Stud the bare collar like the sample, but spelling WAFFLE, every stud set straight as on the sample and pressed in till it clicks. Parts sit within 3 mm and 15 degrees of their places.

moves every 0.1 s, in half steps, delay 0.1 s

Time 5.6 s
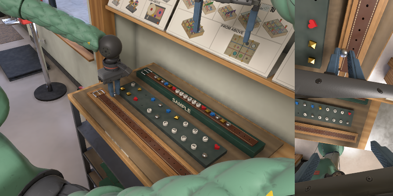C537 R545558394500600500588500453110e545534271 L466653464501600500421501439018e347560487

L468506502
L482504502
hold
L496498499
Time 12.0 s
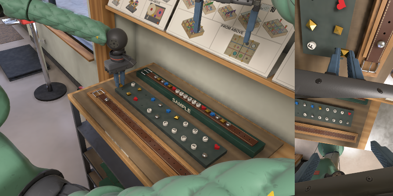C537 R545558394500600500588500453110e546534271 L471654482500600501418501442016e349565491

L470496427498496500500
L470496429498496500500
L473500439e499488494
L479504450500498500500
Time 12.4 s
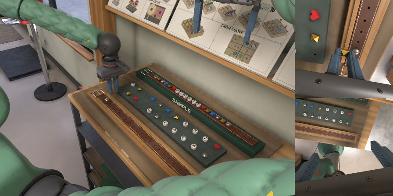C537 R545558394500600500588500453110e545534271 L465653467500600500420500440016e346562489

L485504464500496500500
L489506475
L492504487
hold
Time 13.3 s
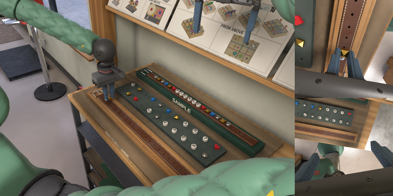C537 R545558394500600500588500453110e546534271 L462656460500600500421500439016e345560487

L498518500
L498516500
L496514499
L496512499
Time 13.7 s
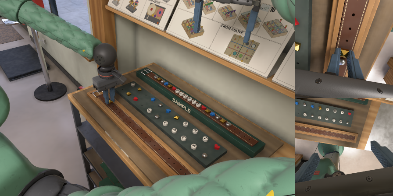C537 R545558394500600500588500453110e546534271 L462660460500600500421500439016e347562489

L498510498e510504503
L498512500
L498514500
L498514498
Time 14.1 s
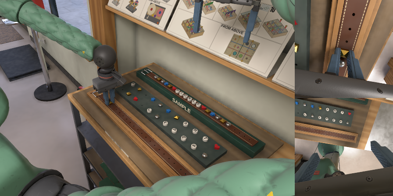C537 R545558394500600500588500453110e546534271 L462662460500600501421501439016e347562489

hold
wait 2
L498506498
L498498498500500500517
hold
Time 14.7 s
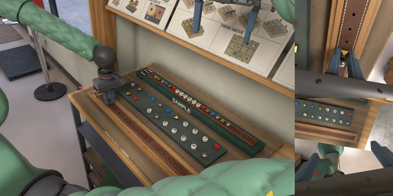C537 R545559394500600500588500453110e546534271 L462662460500600500421500439016e348562489

hold
hold
hold
hold
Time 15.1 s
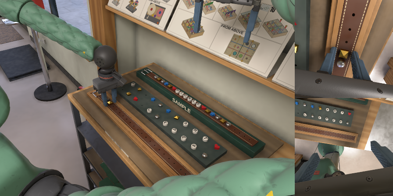C537 R545558394500600500588500453110e545534271 L462662460500600500421500439033e348562489

L498494500
L498482500
L498472500
L506468499
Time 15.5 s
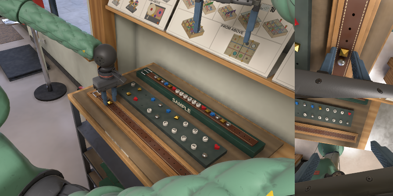C537 R545558394500600500588500453110e545534271 L462660460500600500421500439033e347561488

L520472497
L540478496e544492498
L558484498e562494497
L576488497e581500499
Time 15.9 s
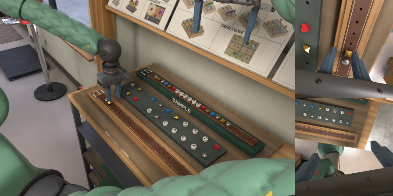C537 R545558394500600500588500453110e546534271 L468655460500600500421500439033e350559487

L584494496e589506500
L586498496500498498500e593510499
L588498496e593514497
L588498496e592516493
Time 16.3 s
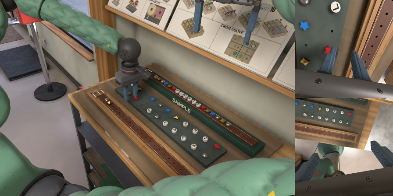C537 R545558394500600500588500453110e545534271 L487654459500600500421500438033e368559486

L588498496e594518491
L582498497e588520492
L572498498e578520491
L560506498e568522493
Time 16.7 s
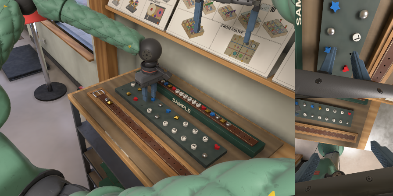C537 R545558394500600500588500453110e545534271 L506654459500600500421500438033e385561484

L546516498
L530518498
L516514498
L506508499
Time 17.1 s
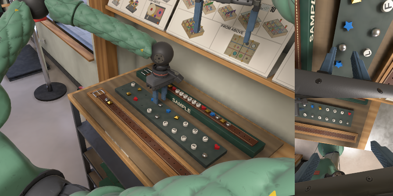C537 R545558394500600500588500453110e545534271 L515658458500600500421500438033e396564483

L500502500500500500500
hold
L498496498
L498498498
L498506498
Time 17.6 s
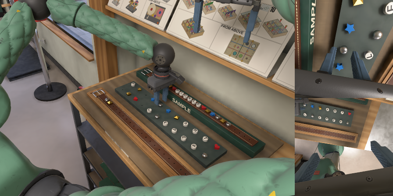C537 R545558394500600500588500453110e545534271 L516659458500600500421500438033e397565483

L498516498
L498516498
L496512501
L496506501
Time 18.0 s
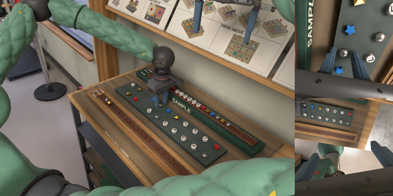C537 R545558394500600500588500453110e545534271 L516662458500600500421500438033e398566483

hold
hold
L498496498500500500467
hold
hold
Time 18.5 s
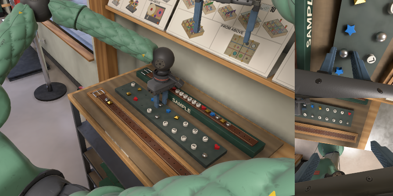C537 R545558394500600500588500453110e545534271 L516663458500600500421500438033e398567483

hold
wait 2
L498494498
L498484498
L496472499
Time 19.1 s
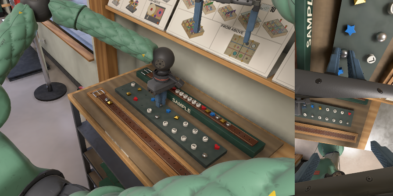C537 R545558394500600500588500453110e545534271 L516662458500600500421500438017e398567483

L486464498
L471462498e479484497
L449466497
L428474494
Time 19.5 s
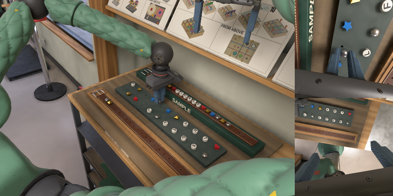C537 R545559394500600500588500453110e545534271 L513656458500600500421500438017e394563483

L408484495
L398494494e423490515
L394498492e417490512
L394496491e417494510
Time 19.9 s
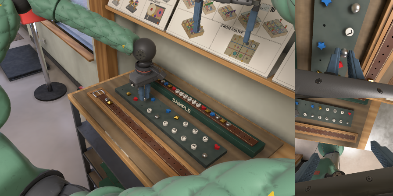C537 R545558394500600500588500453110e545534271 L496653457500600500421501438017e378559485

L400498492e419500509
L408498495e424502508
L425502494e440506506
L441504496e454506506
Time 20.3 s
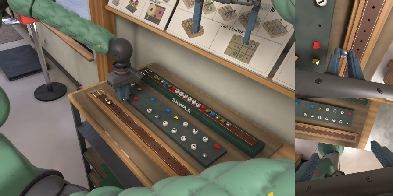C537 R545558394500600500588500453110e545534271 L475653456501600500421501438017e359557486

L459506498
L475506497
L486502498
L494498499
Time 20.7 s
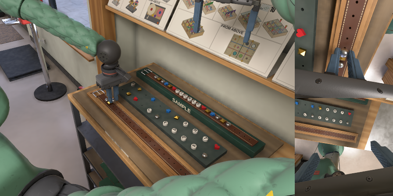C537 R545558394500600500588500453110e546534271 L466655455500600500421500438017e351558486

hold
hold
L498508500
L498520500
L498522498
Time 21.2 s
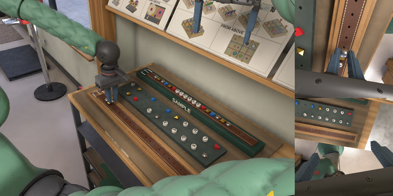C537 R545558394500600500588500453110e546534271 L466656455500600500421500438017e351558487

L498518498
L498514498
L498514500
L498512500
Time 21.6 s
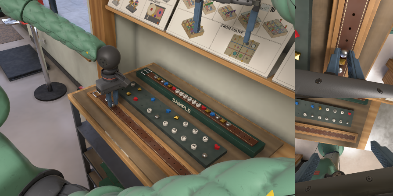C537 R545558394500600500588500453110e545534271 L466660455500600500421500438017e352560488

L496510499
L496514499e510506503
L496516499
L498514500
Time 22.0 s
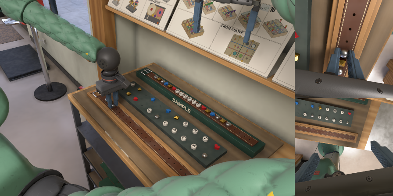C537 R545558394500600500588500453110e546534271 L466662455500600500421501438017e353560488

hold
hold
hold
L496504501
L496498501500500500516
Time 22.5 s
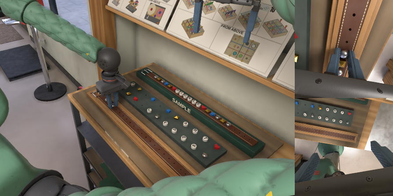C537 R545558394500600500588500453110e546534272 L466662455500600500421500438017e353560488

L496496501
hold
hold
L497494496
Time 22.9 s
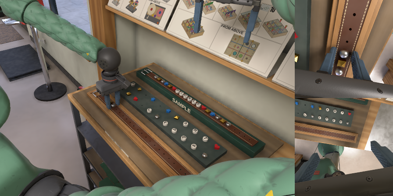C537 R545559394500600500588500453110e545534271 L466662455500600500421500438033e353560488

L498484498
L500472500
L508468503500494498500
L519470505500486498500
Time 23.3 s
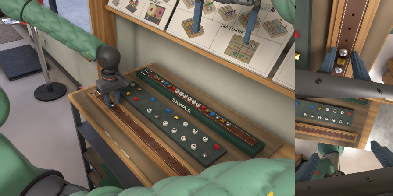C537 R545558394500600500588500453110e545534271 L466659455500600500421500438033e352560487

L538476511500482500500e539488493
L555482519500480500500
L572490522500480500500
L580496525500480500500
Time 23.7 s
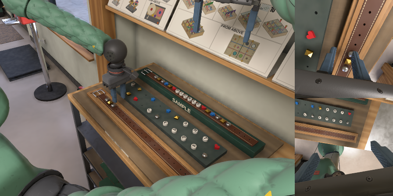C537 R545558394500600500588500453110e545534271 L474654458500600500429500429033e358557486

L584496527502478500500e588506494
L584496527502478500500e588506492
L580498523502478498500e582510493
L569500521500480498500e572514494
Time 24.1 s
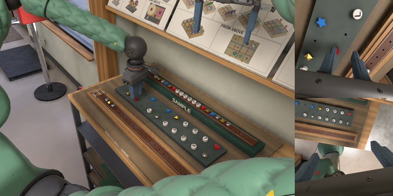C537 R545558394500600500588500453110e545534271 L492654463499600500441500419033e375557484

L559506518500480498500
L544516514502480500500
L530520510502482500500
L517516506500488498500
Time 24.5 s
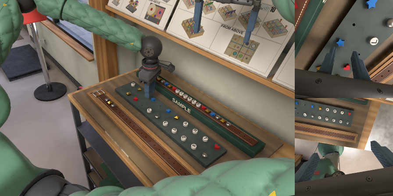C537 R545558394500600500588500453110e545534271 L506656467500600500454500411033e387559482

L506508503500494498500
hold
hold
hold
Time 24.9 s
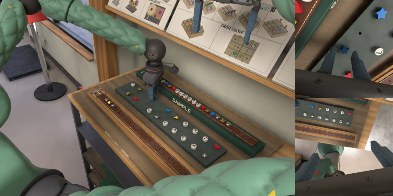C537 R545558394500600500588500453110e545534271 L508659468500600500460500409033e390560482

L498506498
L498514498
L498518498
L498512500
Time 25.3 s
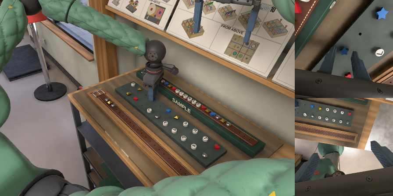C537 R545558394500600500588500453110e545534271 L508660468500600500459500409033e390561483

L496506499
L496500499
hold
L498496500500500500467
